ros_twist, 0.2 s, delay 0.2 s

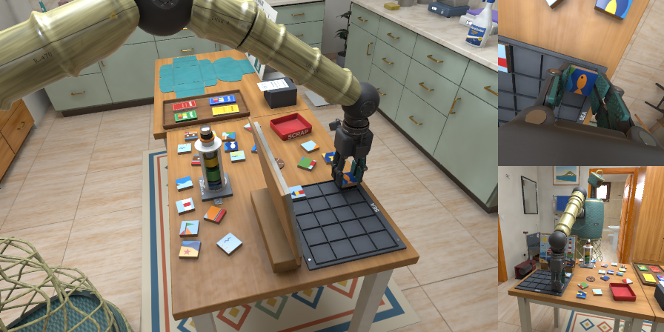R 895 -587 47, 0 0 -100, 83 -56 0, 45. Base. Camera 238 -891 653, 53 57 -63, 70 -71 -6

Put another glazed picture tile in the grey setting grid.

twist: {linear: {x: 0.002, y: 0.001, z: -0.020}, angular: {x: 0.00, y: 0.00, z: 0.00}}
gripper: {position: 0.030}
cmd_vel: {linear: {x: 0.000, y: 0.000}, angular: {z: 0.00}}
